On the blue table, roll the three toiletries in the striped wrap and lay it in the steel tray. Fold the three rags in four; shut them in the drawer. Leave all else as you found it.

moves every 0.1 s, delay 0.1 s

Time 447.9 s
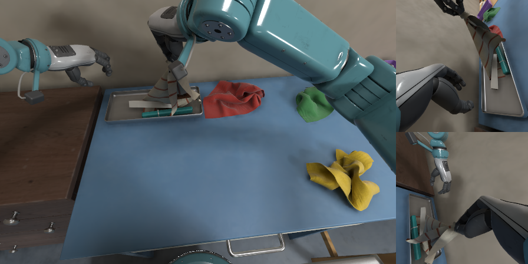C554 R485559346495592538430470564000t515539624i518548625m504548626e571553308 L431583358498591542422525442040t515481624i521425625m504426625e378554264 E494554

L518503480508513504500
L518503480508513504500
L517503480508513504500
L517503480507513504500
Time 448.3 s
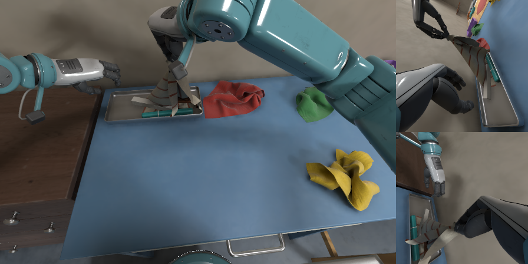C554 R485559346495592538430470564000t515539624i518548625m504548626e571553308 L439584349502585552412526461040t515481624i521425625m504426625e376555259 E494554

L518503480507513504500
L518503481508513504500
L518503481508513504500
L520504484508513504500
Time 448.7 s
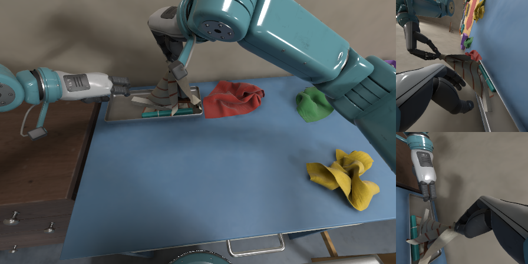C554 R485559346495592538430470564000t515539624i518548625m504548626e571553308 L446585341508579561405524482040t515481624i521425625m504426625e374556255 E494554

L522505487508513505500
L524505491508512505500
L524506492509512505500
L524506493509512505500e506504509
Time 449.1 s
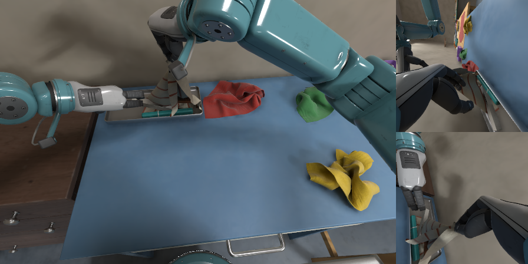C554 R485559346496592538430470564000t515539624i518548625m504548626e571553308 L456586337514572568402518502040t515481624i521425625m504426625e375558256 E494554

L525506493509511505500
L525506493509511506500
L525506493509512506500
L523506495509512505500
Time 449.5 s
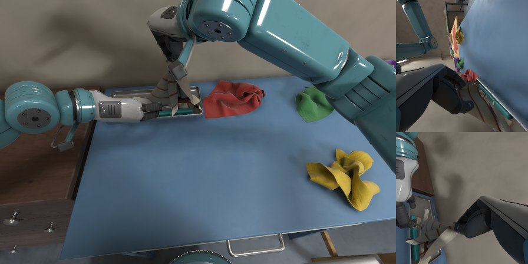C554 R485559346496592538430470564000t515539624i518548625m504548626e571553308 L467589334521563574402508521040t515481624i521425625m504426625e378560260 E494554

L521506496508511505500
L518506501505507503500
L514506506
L510507510
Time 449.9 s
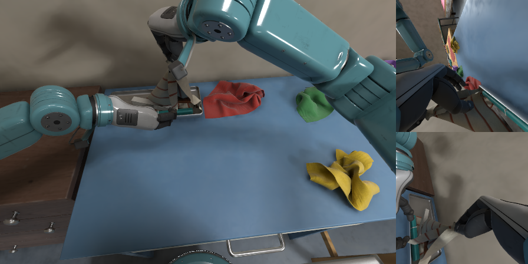C554 R485559346496592538430470564000t515539624i518548625m504548626e571553308 L476591333527557577406500534040t515481624i521425625m504426625e382563264 E494554

L509507511
L508506511
L506506511
L505506511
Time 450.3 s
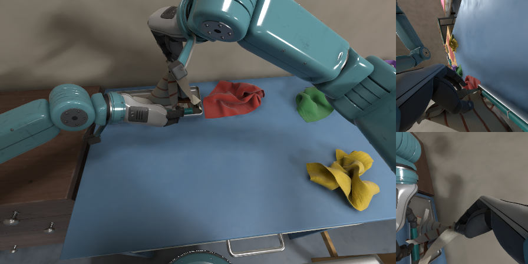C554 R485559346496592538430470564000t515539624i518548625m504548626e571553308 L479594338528557577406500534040t515481624i521425625m504426625e386566268 E494554

L505506511
L505506512
L504506511
L503504509
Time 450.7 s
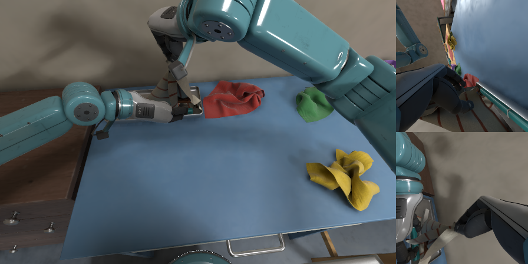C554 R485559346496592538430470564000t515539624i518548625m504548626e571553308 L482597343528557577406500534040t515481624i521425625m504426625e390567271 E494554

L503503506
hold
L500501501
hold
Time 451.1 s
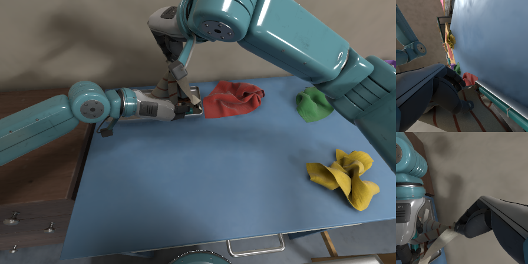C554 R485559346496592538430470564000t515539624i518548625m504548626e571553308 L483598345527557577406500534040t515481624i521425625m504426625e392568273 E494554

hold
Lt500498500i500503500m500503500
Lt500495500i500505500m500505500
Lm500505500
Lt500496500i500505500m500505500
Lt500497500i500505500m500505500
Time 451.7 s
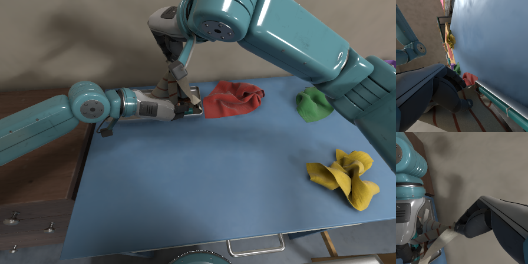C554 R485559346496592538430470564000t515539624i518548625m504548626e571553308 L483598345527557577406500533031t515477624i521430625m504431625e392568273 E494554

Lt500497500i500505500m500505500
Lt500497500i500505500m500505500
Lt500496500i500505500m500505500
Lt500496500i500505500m500505500
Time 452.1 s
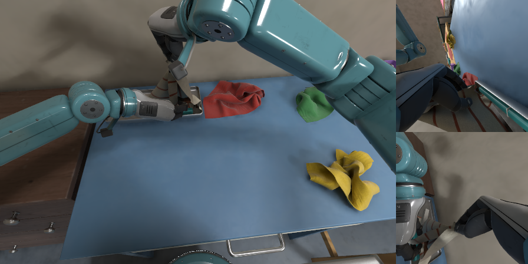C554 R485559346496592538430470564000t515539624i518548625m504548626e571553308 L483598345527557577406500533021t516473624i521436625m504437625e392568273 E494554

Lt500496500i500505500m500505500
Lt500496500i500505500m500505500
Lt499496500i500505500m500505500
Lt499496500i500505500m500505500
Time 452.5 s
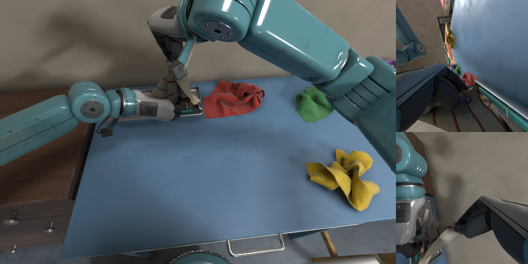C554 R485559346496592538430470564000t515539624i518548625m504548626e571553308 L483598345527557577406500533010t516468624i521443626m504443625e392568273 E494554

Lt500496500i500506500m500505500
Lt500496500i500506500m500505500
Lt500496500i500506499m500506500
Lt500495500i500505498
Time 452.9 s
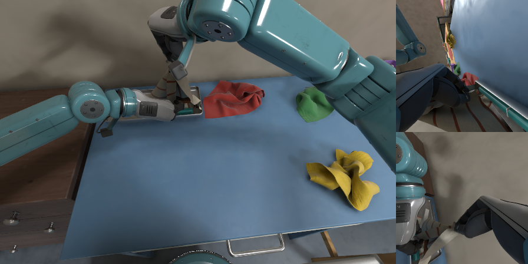C554 R485559346496592538430470564000t515539624i518548625m504548626e571553308 L483598345527557577406500533000t515464624i521449626m504449626e392568273 E494554

Lt500495500i500504499
Lt500494500
Lt500496499i499501500m500502499
Lt501490497i499506498m500504498
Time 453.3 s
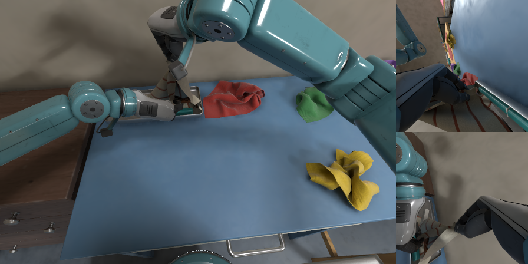C554 R485559346496592538430470564000t515539624i518548625m504548626e571553308 L483598345527557577406500533000t515462626i522450626m504452626e392568273 E494554

Lt502485494i498510496m500506497
Lt502481493i498513495m501507497
Lm501506497
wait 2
Li501512495
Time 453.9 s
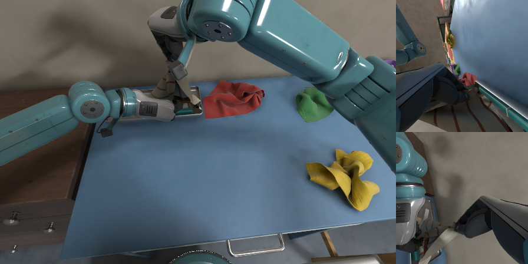C554 R485559346496592538430470564000t515539624i518548625m504548626e571553308 L483598345527557577406500533000t514462625i519450625m504453626e392568273 E494554

hold
hold
hold
hold
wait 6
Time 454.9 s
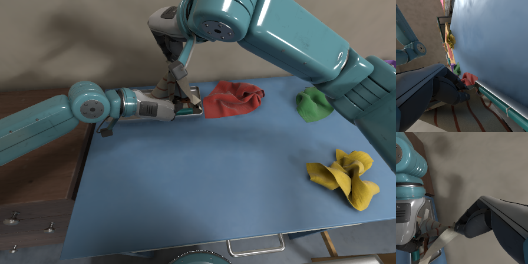C554 R485559346496592538430470564000t515539624i518548625m504548626e571553308 L483598345527557577406500533000t515462625i522450625m504454626e392568273 E494554

hold
R500501502501499500500 L496498501499498500500
R501501504 L492496501498497499500
R501502506501499500500 L487493501497496499500
R500503507502499500500 L483492501497494499500
R500504508502499500500 L482491502496493499500
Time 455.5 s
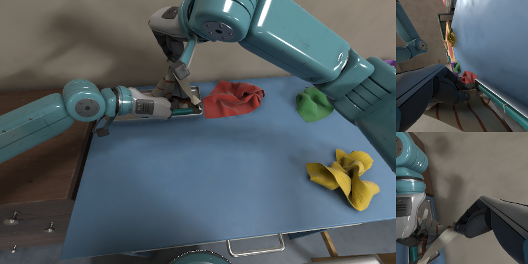C554 R485560348495592539429469563000t515539624i518548625m504548626e571553308 L479596345525559577405502530000t515462625i522450625m504454626e390567272 E494554

R501504508502499499500 L481491502496493499500
R501504508502499499500 L482491503496494499500
R501503508502499500500 L482491503496494499500
R500503509502498500500 L484489505496493498500
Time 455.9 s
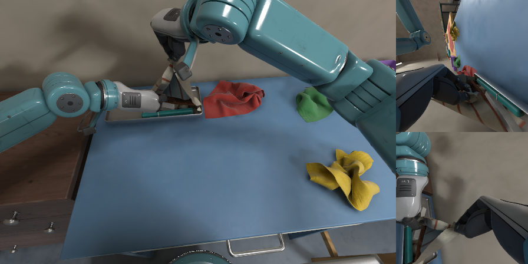C554 R486561351495591542428468561000t515539624i518548625m504548626e572554308 L471593346518563575402504520000t515462625i522450625m504454626e386564269 E494554

R500503510502498499500 L485489507496492497500
R499503510502498499500 L485489509496491497500
R499502510502498500500 L485488510496491497500
R499503510502498500500 L486487510496492497500
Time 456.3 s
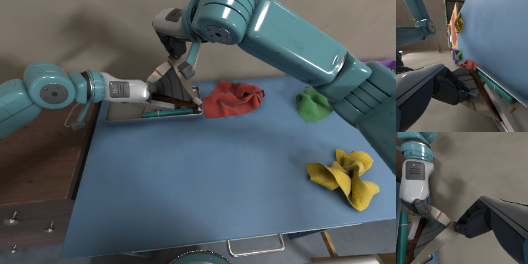C554 R486562355495589545426467558000t515539624i518548625m504548626e573555308 L464588349512567573401509508000t515462625i522450625m504454625e384562268 E494554

R500503510502499500500 L486488510496492497500
R500502510503499499500 L486488510496492497500
R499502510503498499500 L486488509496492496500
R499502511502498499500 L486488509496491496500
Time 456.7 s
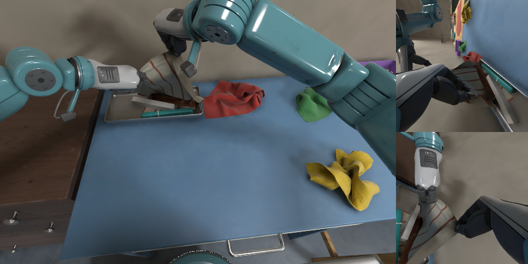C554 R485564360494588547424465555000t515539624i518548625m504548626e573555308 L458583353507571570401514496000t515461625i522450625m504454626e383559268 E494554

R500502511502499499500 L486489510496491497500e498491502
R501501511502499499500e501496501 L486489512496491497500
R501501512502499499500t502517494 L487490513497491496500
R502501513502498499500 L487491514497490496500
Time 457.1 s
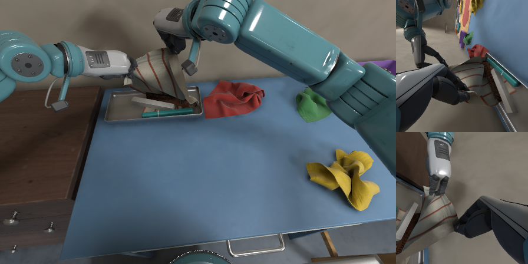C554 R485564364494587550422465552000t515539624i518548625m504548626e572555308 L453578357502575566403518483000t515461625i522450625m504452626e383556269 E494554

R502502513503498499500 L487491514497490496500
R503501513503499499500 L487490514497490496500m501509495
R503502513502500499500i502489495 L487491514497490496500
R503501514502499499500 L485491515497489496500
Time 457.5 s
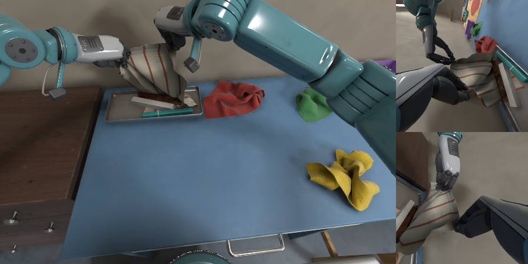C554 R484565369493585552420464548000t514540624i518548625m504550627e572554308 L448574363499578563408523469000t514460625i522450626m504449628e384555271 E494554

R501501512502498499500 L489490513498490495500
R499501509502499499500i498490496 L492491511498492496500
R499501506 L494494508499495497500
R500501504501500500500t501508497i497497498m500501498 L497497504500497499500
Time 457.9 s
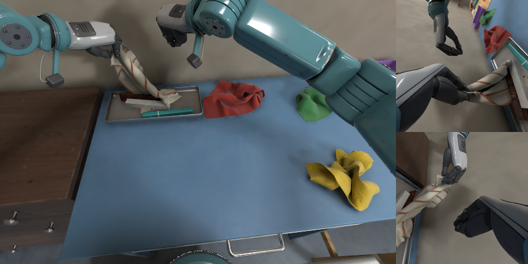C554 R485566374494584554419464546000t515541624i523547625m504546625e571554308 L443570368495581559415527456000t514460625i522450626m505451627e385553273 E494554

R500500501m500501499 L499499501500499500500
R500500500t502511496i498496498m500499498
Rt503512496i499495498
Rt502505499i500500499m500500499
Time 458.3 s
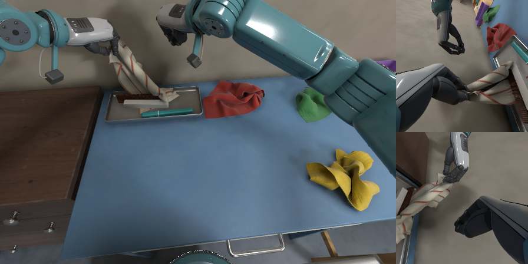C554 R485566375494583555419464546000t513540624i521547624m504548625e571554308 L442569369494581558416528454000t514460625i522450626m505451627e385553274 E494554

Rt501502499i500502500m500501500
hold
hold
hold
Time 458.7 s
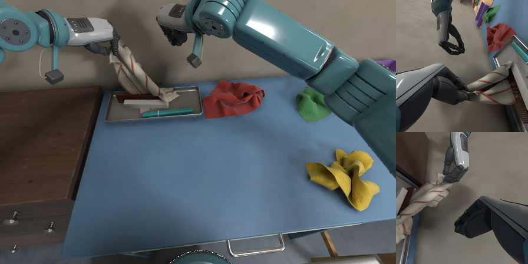C554 R485566375494583555419464546000t513539624i521547624m504549624e571554308 L442569369494581558416528454000t514460625i522450626m505451627e385553274 E494554

Ri501502500
hold
hold
R503501499t501503499i501504501 L504498501t503482493
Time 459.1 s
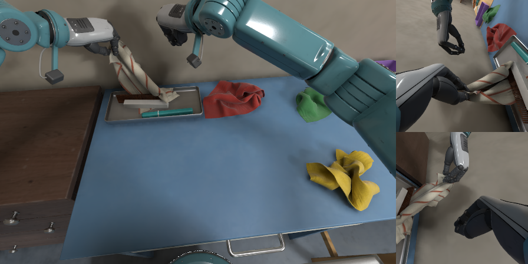C554 R485566375494583555419464546000t513539624i521547624m504549624e571554308 L442569369494581558416528454000t514460625i522450626m505451627e385553274 E494554

R507503499499500500500t501497500i501510502m500507501 L508497502m500509495
R511505499498500500500t501487500i501519502m500517502 L512495503t503481493i498513495
R514505498498499500500t501482501i502522502m500519501 L515494504
R515506497498499500500t500485500i500519499m500515500 L516493504
